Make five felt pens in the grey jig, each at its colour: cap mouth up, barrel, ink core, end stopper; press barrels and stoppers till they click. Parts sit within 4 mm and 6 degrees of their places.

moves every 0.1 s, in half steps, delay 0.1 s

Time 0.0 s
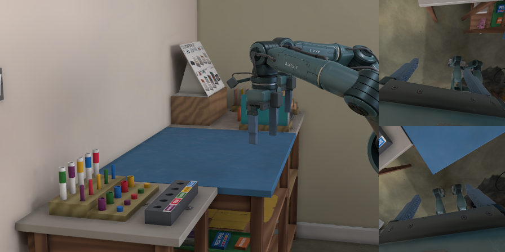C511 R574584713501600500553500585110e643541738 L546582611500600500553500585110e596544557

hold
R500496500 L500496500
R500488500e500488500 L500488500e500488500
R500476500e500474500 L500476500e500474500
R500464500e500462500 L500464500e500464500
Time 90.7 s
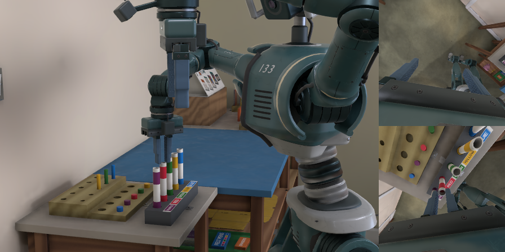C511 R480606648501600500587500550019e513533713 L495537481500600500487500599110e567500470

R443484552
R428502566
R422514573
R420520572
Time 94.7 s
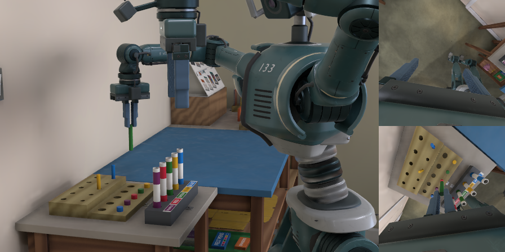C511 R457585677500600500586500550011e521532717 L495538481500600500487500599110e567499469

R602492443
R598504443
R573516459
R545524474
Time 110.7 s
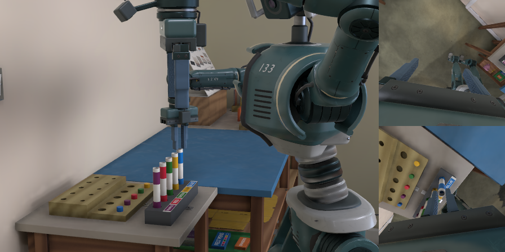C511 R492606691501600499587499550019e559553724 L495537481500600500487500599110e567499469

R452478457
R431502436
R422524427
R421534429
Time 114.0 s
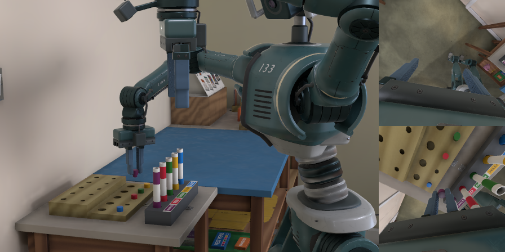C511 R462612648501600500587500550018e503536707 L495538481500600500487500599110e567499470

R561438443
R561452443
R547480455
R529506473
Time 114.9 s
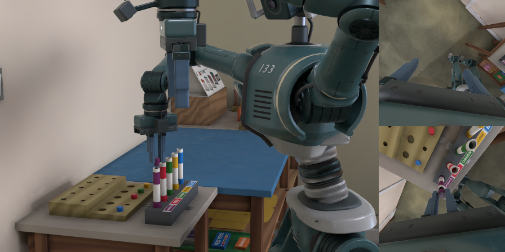C511 R477602634501600500587499550018e500530703 L495537481500600500487500599110e567500470

R496512501
R498518499
R500522500
R500526500
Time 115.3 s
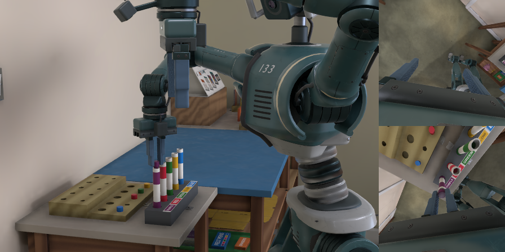C511 R476605634501600500587499550018e500531703 L495537481500600500487500599110e567500470

R500528500
R501530502
hold
hold
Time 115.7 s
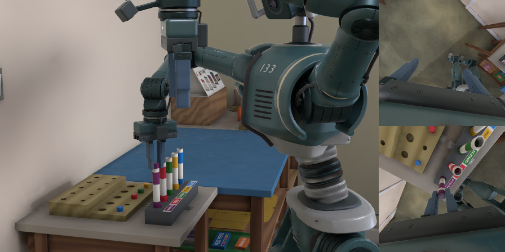C511 R476606634500600500587500550018e499532703 L495538480500600500487500599110e567499470

hold
R501512502
R501502502501500498510
R501500502501500498508
Re500494500
hold
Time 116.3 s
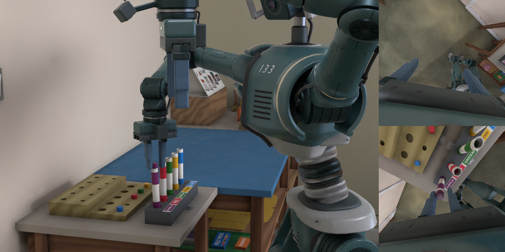C511 R476606634501600500587499550027e499532703 L495538481500600500487500599110e567500470

hold
hold
hold
R500482500
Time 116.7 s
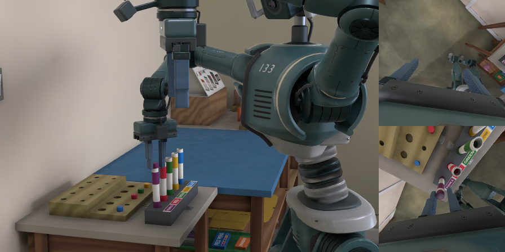C511 R476606634501600500587499550026e499531703 L495537481500600500487500599110e567499470

R500464500500500500474
R500470500
hold
hold
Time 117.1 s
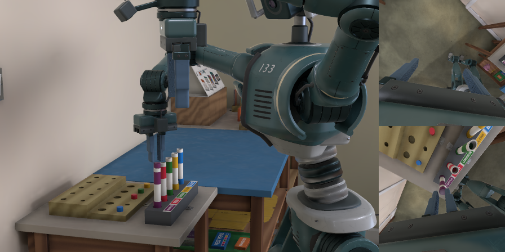C511 R477601634501600500587499550012e500529703 L495537481500600500487500599110e567499470

hold
hold
hold
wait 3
R500508500
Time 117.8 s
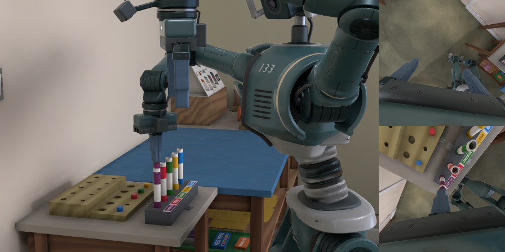C511 R477601634501600500587499550000e500529703 L495537481500600500487500599110e567499470

R500516500
R500526500
R500532500
R501536502
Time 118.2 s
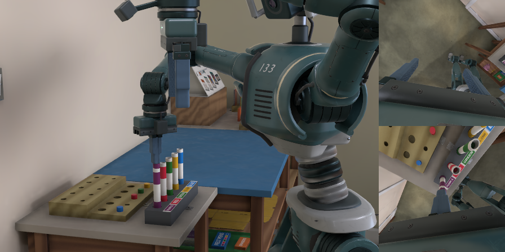C511 R476603634500600500587500550000e500530703 L495537480500600500487500599110e567499470

hold
hold
hold
R503512505
R503494505e504492501
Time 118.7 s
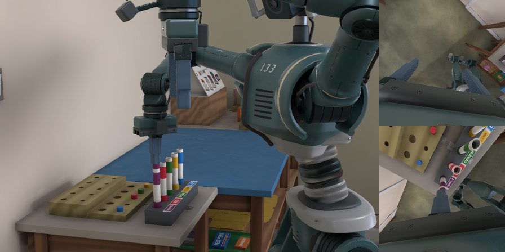C511 R476603634500600500587500550000e500530703 L495538480500600500487500599110e567499469

R499490502
R502490499
hold
hold
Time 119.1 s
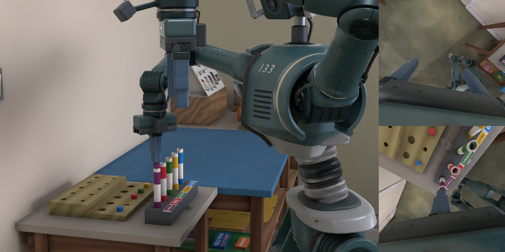C511 R477602635501600500587499550000e500529703 L495537481500600500487500599110e567499470

hold
R487494521500500500533
R474492545
R463508570
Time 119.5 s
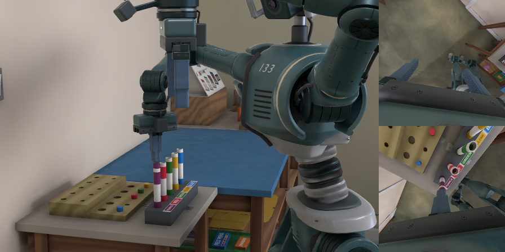C511 R476601636501600500587499550000e501529704 L495537480500600500487500599110e567499470

R454530584
R453550588
R455560583
R459570575e515522513
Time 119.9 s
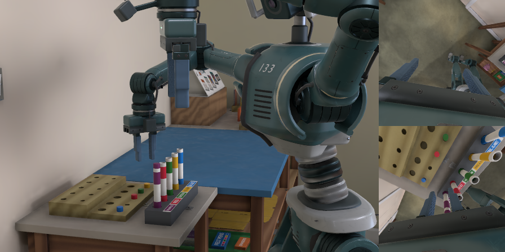C511 R467606652502600499587499550033e509535711 L495537481500600500487500599110e567499470

R463578568e507518506
R471590556e494520498
R477592541
R485576523
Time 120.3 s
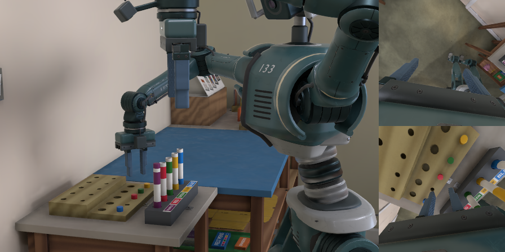C511 R459623667502600499587499550033e511539713 L495538481500600500487500599110e567500470

R493554510e491526495 Le500500500
R499526502
hold
R501500498499500502500
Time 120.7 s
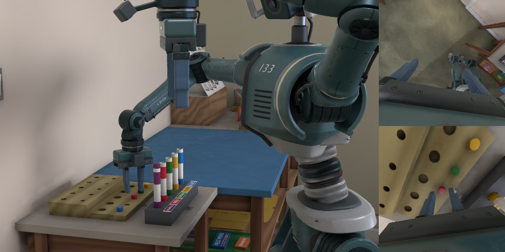C511 R457635670502600500587499550033e508544711 L495537481500600500487500599110e567499470

hold
R500500500
R500502500
R498514499
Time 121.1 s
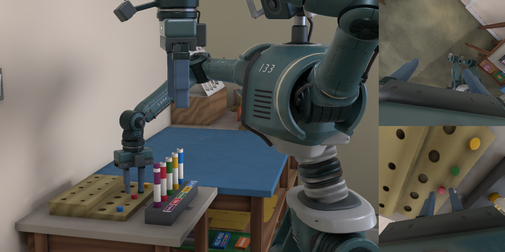C511 R457635670501600499587500550033e508544711 L495537481500600500487500599110e567499470

R498526499
R500522500
R500512500500500500467
hold
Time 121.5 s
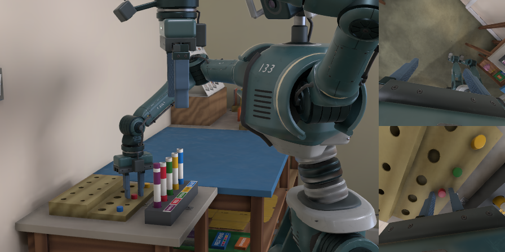C511 R457639670501600499587499550033e507545710 L495537481500600500487500599110e567499470

R500500500
hold
hold
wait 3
R500474500
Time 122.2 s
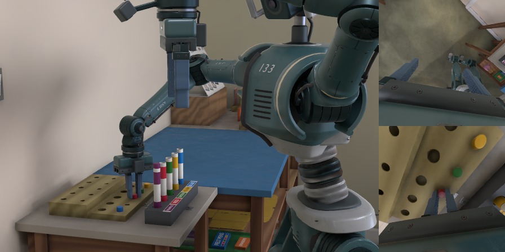C511 R457639670501600499587499550018e507546710 L495537481500600500487500599110e567499470

R502444499
R512420489
R525410478
R534406468
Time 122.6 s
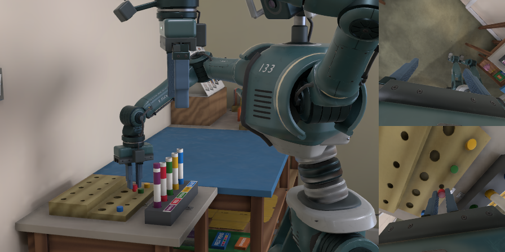C511 R458629669501600499587500550018e510543713 L495537481500600500487500599110e567499470

R542412462
R551420455
R555426447e508478502
R560438445e501478498
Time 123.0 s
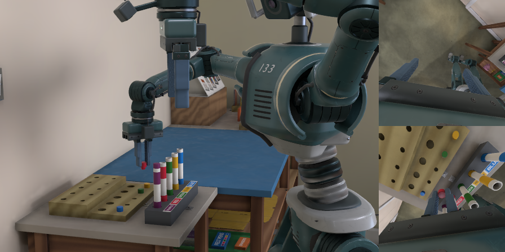C511 R467610661500600500587500550018e516539716 L495537481500600500487500599110e567499470

R563452443e493482494
R548480456
R529506473
R512514487
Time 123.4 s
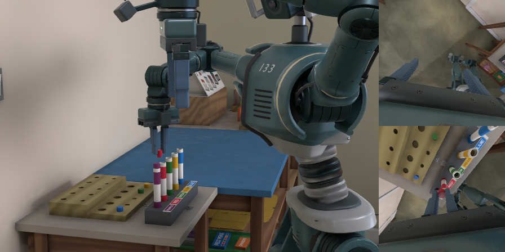C511 R479600650500600500587500550018e515536715 L495538481500600500487500599110e567499470

hold
hold
hold
R499506502
R499514502
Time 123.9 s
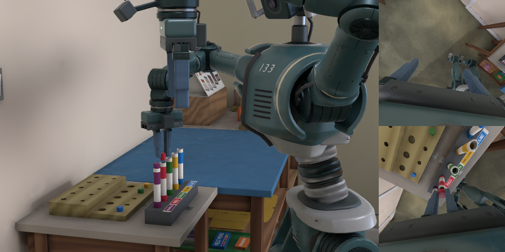C511 R480602648501600500587499550018e514536714 L495537481500600500487500599110e567499470

R500520500
R500520500
R500514500
R500508500
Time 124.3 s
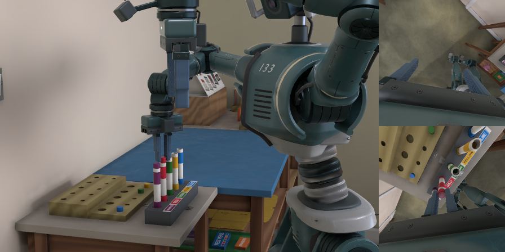C511 R480605649501600500587499550018e514537714 L495537481500600500487500599110e567499470

hold
hold
R500506500
R500502500501500498510
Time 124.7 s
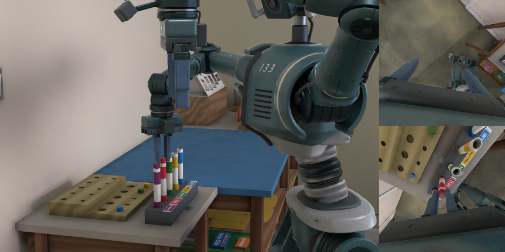C511 R480605649501600500587500550018e514537714 L495538481500600500487500599110e567499469

R500500500501500498509
R500500500500500500500
hold
hold
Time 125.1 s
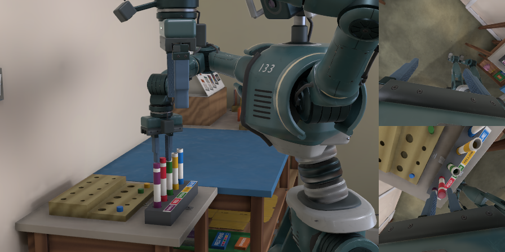C511 R480605649501600500587499550027e514537714 L495538481500600500487500599110e567499470

hold
hold
R500486500
R499474502500500500473
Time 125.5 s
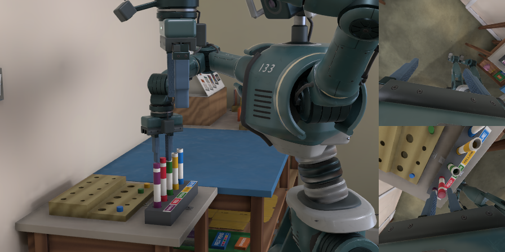C511 R480605649501600500587499550027e514537714 L495537481500600500487500599110e567499470

R499478502
R500492500
hold
hold
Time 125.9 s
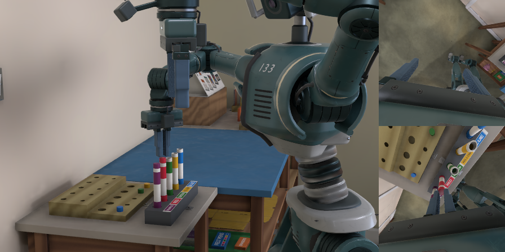C511 R480601649501600500587499550007e514536715 L495537481500600500487500599110e567499470

hold
hold
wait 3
R500508500
R500516500
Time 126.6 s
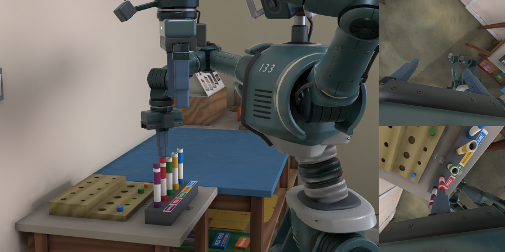C511 R480601649501600500587499550000e514536714 L495537481500600500487500599110e567499470

R500526500
R502532501
R501536502
hold
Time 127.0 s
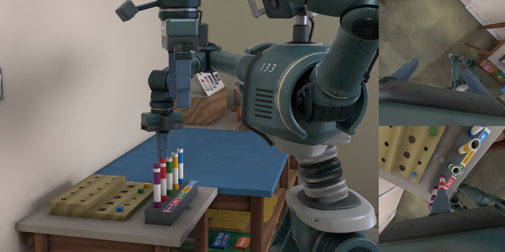C511 R480603648500600500587500550000e514537714 L495537480500600500487500599110e567499469

hold
hold
hold
R503512503
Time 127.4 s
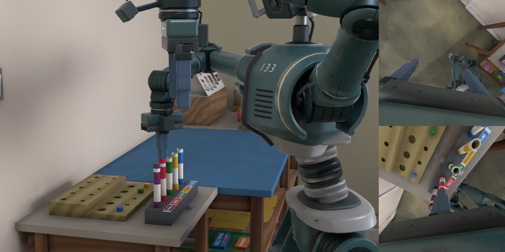C511 R480603648500600500587500550000e514537714 L495538480500600500487500599110e567499469

R503494503
R499490502
hold
hold
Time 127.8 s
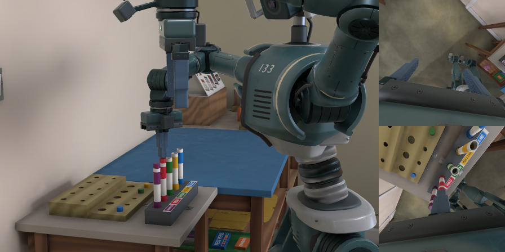C511 R480602649501600500587499550000e514537715 L495537481500600500487500599110e567499470

hold
hold
hold
R489494522500500500533
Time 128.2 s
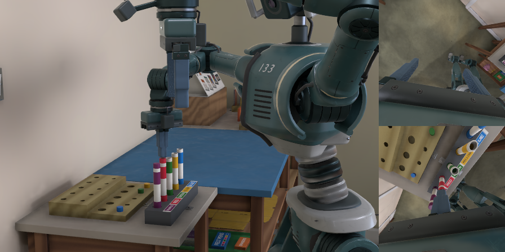C511 R480602649501600500587499550000e514537715 L495537481500600500487500599110e567499470

R474492545
R461508570
R455530583
R454548586
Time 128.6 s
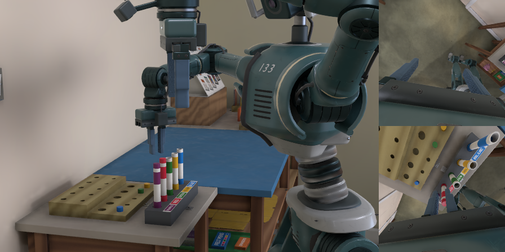C511 R474602659501600500587499550022e519538717 L495537481500600500487500599110e567499470

R455558583e521510508
R458570577e506504502
R461578568e498508501
R470588554e483510493
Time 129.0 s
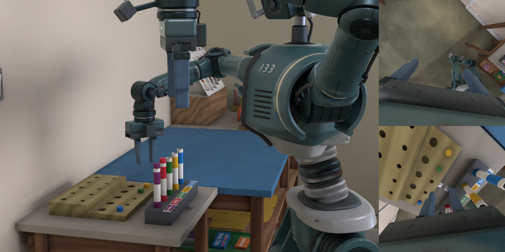C511 R465616676502600499587499550033e523541719 L495537481500600500487500599110e567499470

R477590541e477514493
R487576523e478512491
R495552509
R498526501
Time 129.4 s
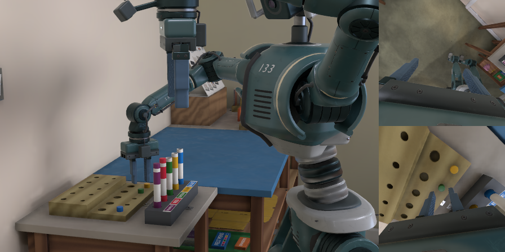C511 R461633684502600499587499550033e519544717 L495537481500600500487500599110e567499470

R500508500
hold
hold
R501514498
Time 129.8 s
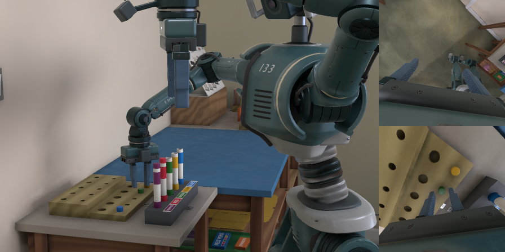C511 R461635684501600500587499550033e518544717 L495537481500600500487500599110e567499470

R501526498
R500526500
R498514499500500500467
hold
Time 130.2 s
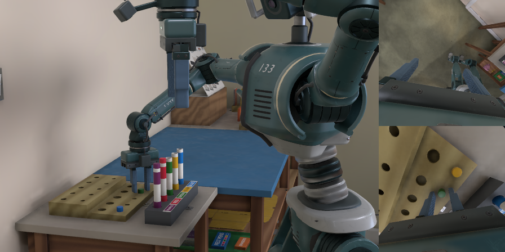C511 R461639684501600500587499550033e516545716 L495537481500600500487500599110e567499470

R500498500
hold
R500498500
hold
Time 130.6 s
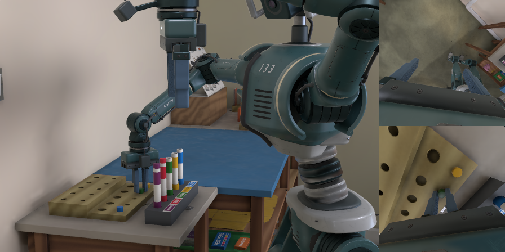C511 R461639684501600500587499550018e516545716 L495537481500600500487500599110e567499470

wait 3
R500474500
R503444497
R514420489
R525408480500500500500
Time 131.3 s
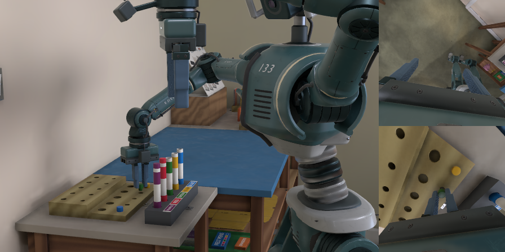C511 R461633683501600499587499550018e519544717 L495537481500600500487500599110e567499470

R534406468
R543412461
R551420455
R555426449
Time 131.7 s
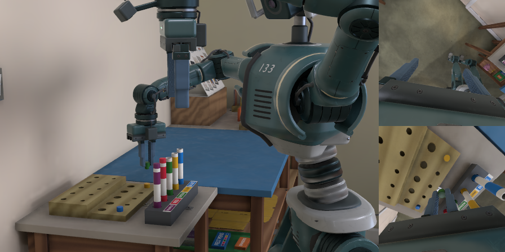C511 R468614677500600500587500550018e527543720 L495537481500600500487500599110e567499470

R561436443
R563450443
R548480456
R529506473
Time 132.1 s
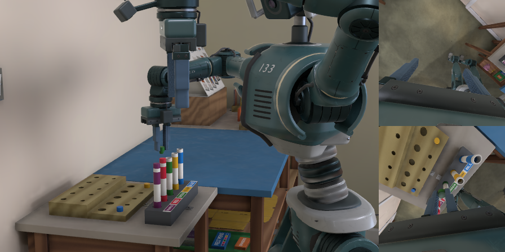C511 R480600666500600500587500550018e531542722 L495537481500600500487500599110e567499470

R512514487
hold
hold
R500500500
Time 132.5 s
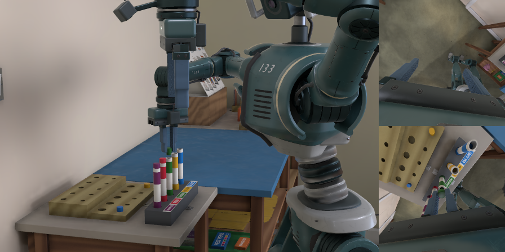C511 R484601663501600500587499550018e530542721 L495537481500600500487500599110e567499470

R500502500
R500508500
R501514498
R501518498
R501520498
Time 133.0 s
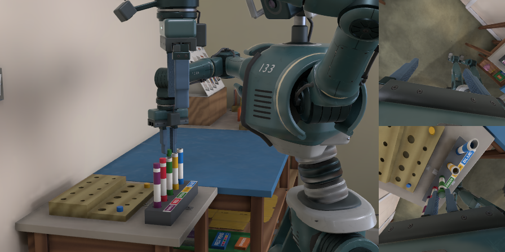C511 R484603662501600500587499550018e530542721 L495537481500600500487500599110e567499470

R500516500
R500508500
R499508502
hold
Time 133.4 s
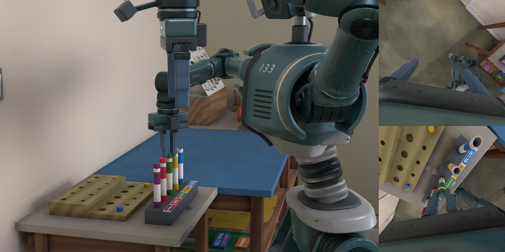C511 R484605662501600500587499550018e529542721 L495537481500600500487500599110e567499470

hold
hold
R500504500
R500502500500500500510
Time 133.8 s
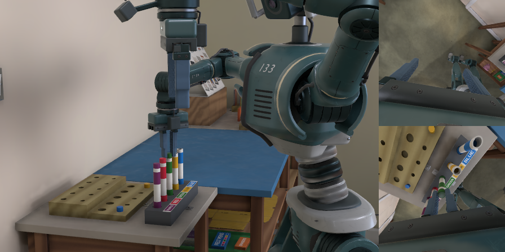C511 R484605662501600500587500550018e529542721 L495538481500600500487500599110e567499470

R499500502500500500509
hold
hold
hold
